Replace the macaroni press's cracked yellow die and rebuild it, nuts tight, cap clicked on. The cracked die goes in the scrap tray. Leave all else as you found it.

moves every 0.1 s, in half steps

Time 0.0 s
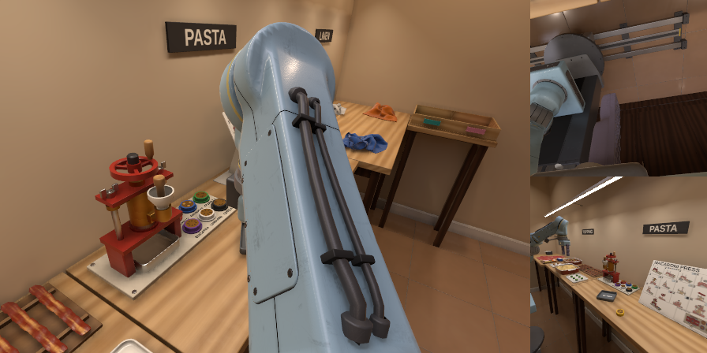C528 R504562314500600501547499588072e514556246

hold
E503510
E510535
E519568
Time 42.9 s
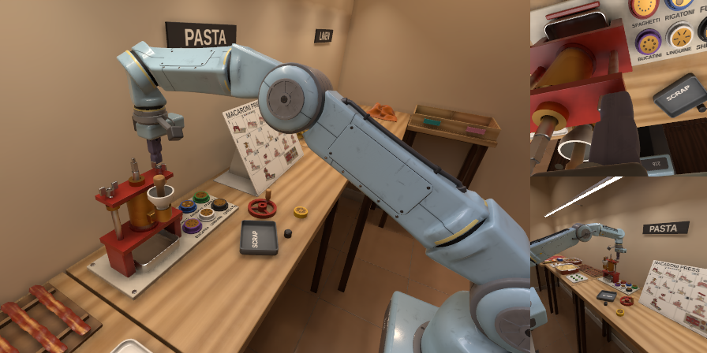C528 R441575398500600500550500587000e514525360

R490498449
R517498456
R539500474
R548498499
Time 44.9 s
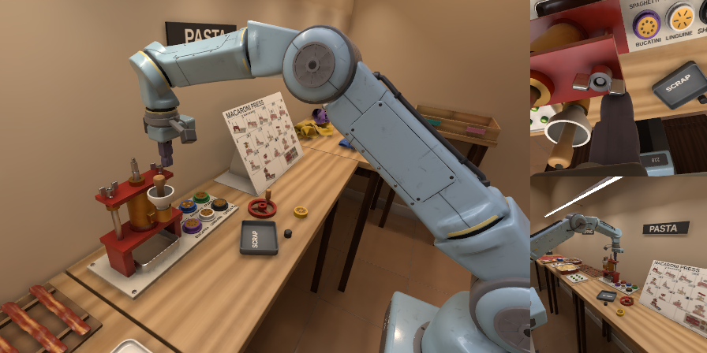C528 R449574396500600500550500587000e522513359

R461500529
R453502503
R459502480
R475498460
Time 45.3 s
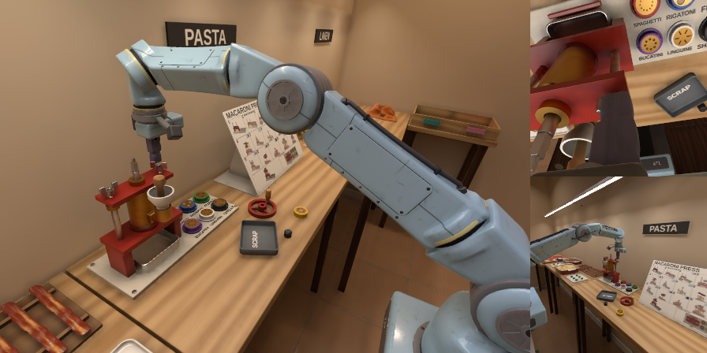C528 R441574397500600500550500587000e513525359

R490498455
R501498470
hold
hold
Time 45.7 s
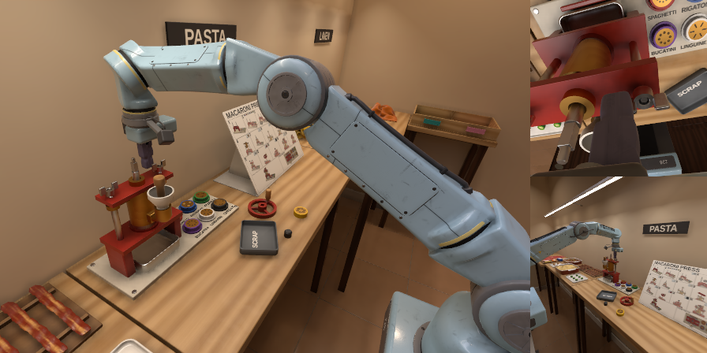C528 R440574391500600500550500587000e514521356

hold
R496496502
R492490503
R493482504
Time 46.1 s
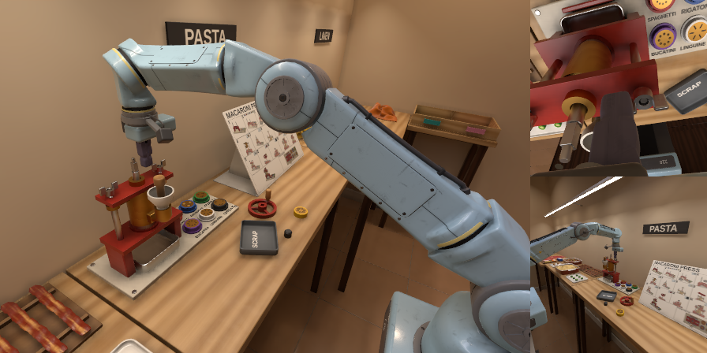C528 R439573391500600500550500587000e513523356

R500476500
R513482493
R521492484500500500540
R518496487500500500540
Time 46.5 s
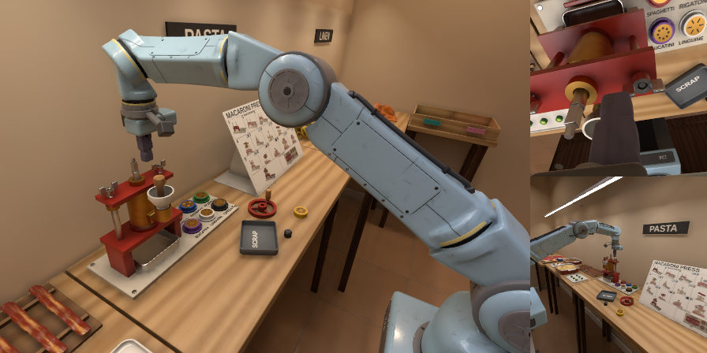C528 R441570390500600500550500587000e515518355

R506498494500500500540
R500502500500500500540
R500500500500500500529
hold
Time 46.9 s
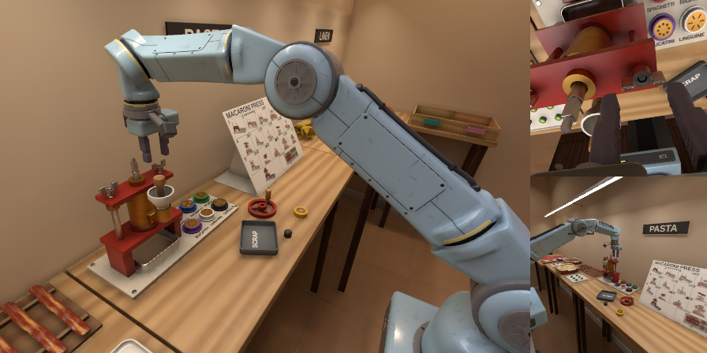C528 R442570389500600500550500587045e516517355

hold
hold
hold
hold
R500516500e503502508
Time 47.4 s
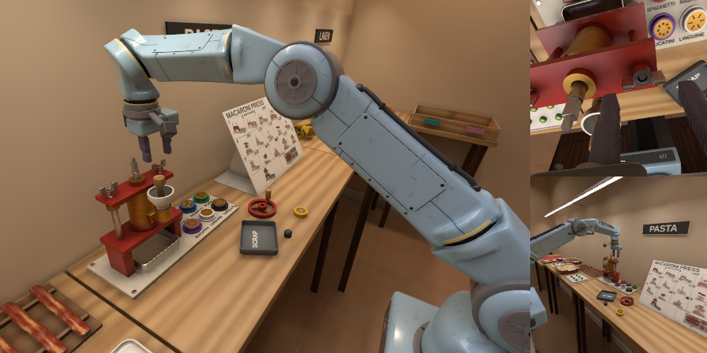C528 R442570389500600500550500587046e516517355

R500530500500498500500
R500532500
R501524499
R503514503
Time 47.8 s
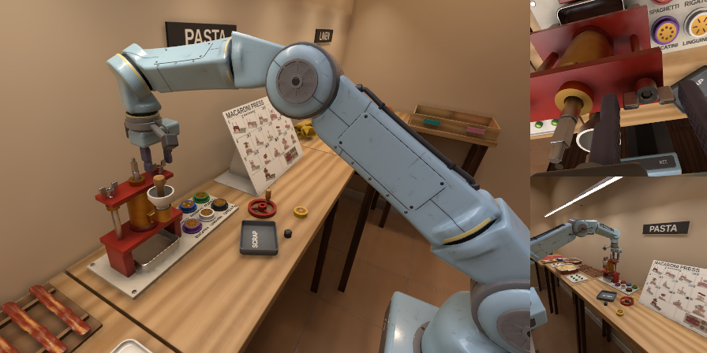C528 R442576389500600500549500587046e517517356

R503506506
R502500504
hold
hold
R500500500500500500460
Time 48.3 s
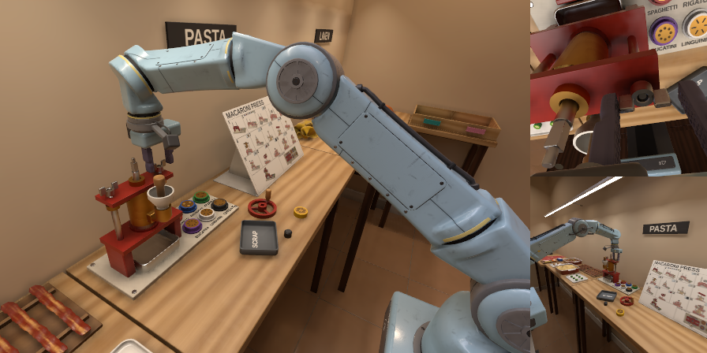C528 R442576390500600500549500587046e517517357

R500500500500500500460
R500500500500500500460
R500500500500500500462
hold
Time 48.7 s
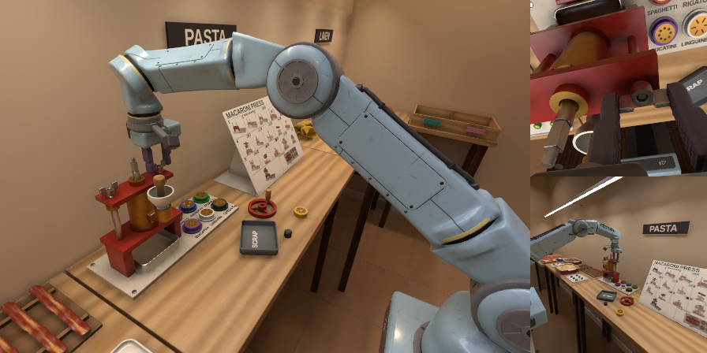C528 R442576390500600500549500587037e517517357

hold
R500500500
R500496500
R500490500
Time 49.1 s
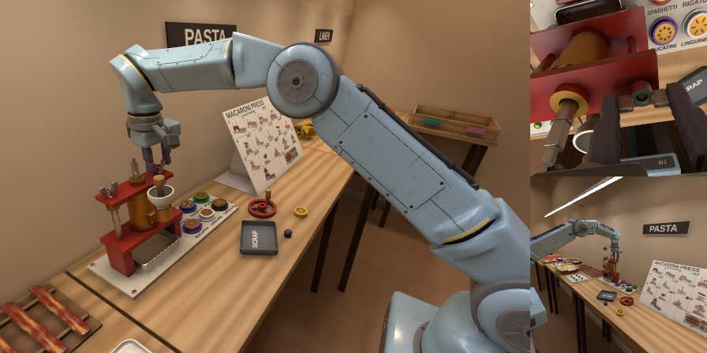C528 R442576390500600500549500587037e517517357

R500486500
R500486500
R500490500
hold
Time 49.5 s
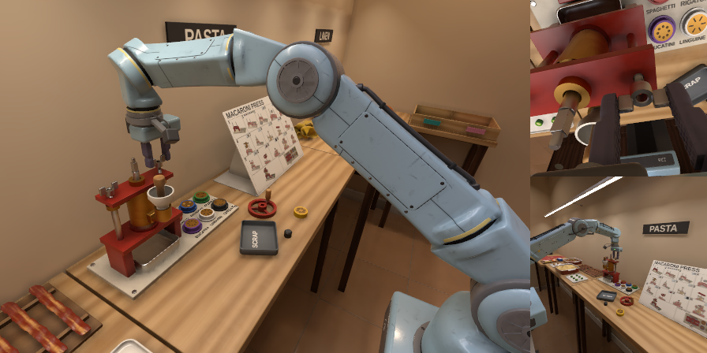C528 R442573390500600500549500587037e517517356

hold
hold
R517494491
R538488481
R560490469
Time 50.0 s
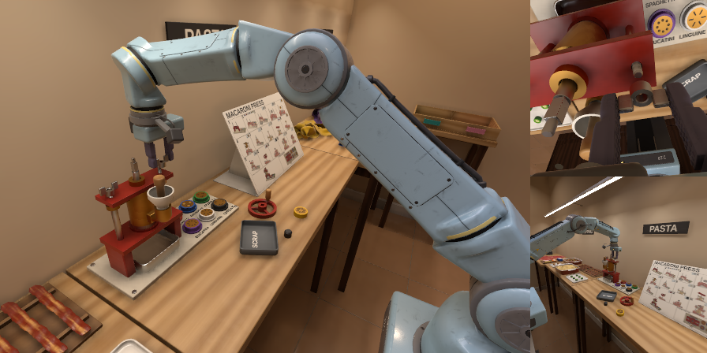C528 R446572388500600500549500587037e521511355

R573500462
R584508456
R592512453501498499500
R594522451
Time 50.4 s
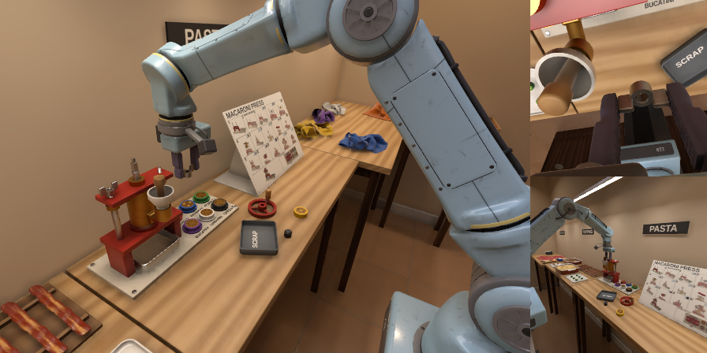C528 R464573379500600500549500587037e536495350

R592528453
R591538454
R587544456
R580556457
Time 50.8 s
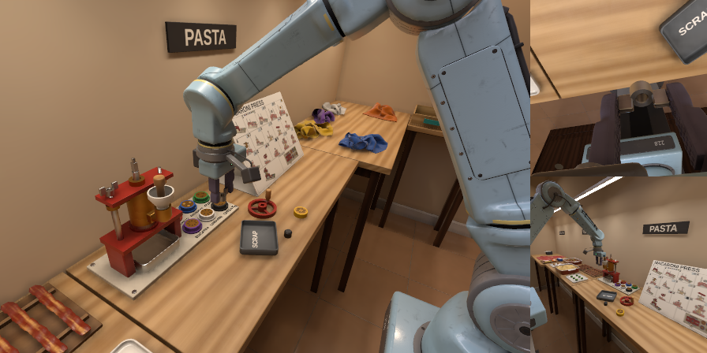C528 R483581369500600500549500587037e547485344

R573566462
R564578467
R553586473
R541596478
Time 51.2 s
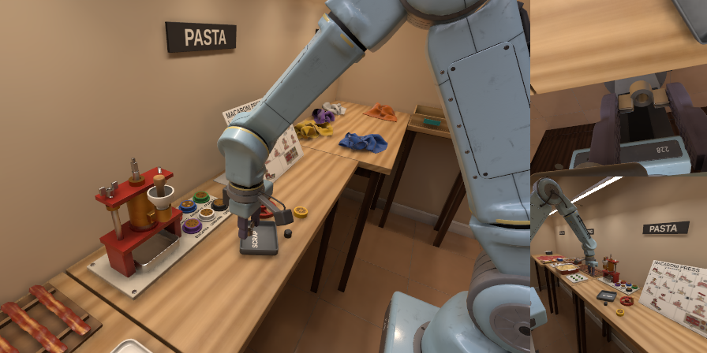C528 R497598361500600500549500587037e548485344

R528600485
R515602493
R507598496
R503578497499500501500
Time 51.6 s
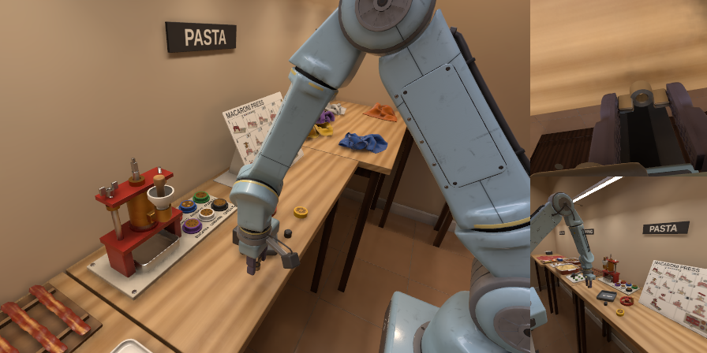C528 R501620359500600500549500587037e535495349

R501554499
R501534501
R499520501
R500510500
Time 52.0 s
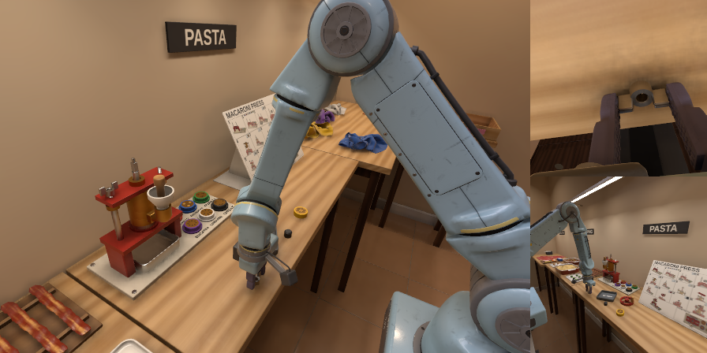C528 R502629359500600500549500587037e529501351

R500504500
hold
hold
R500502497500500500510
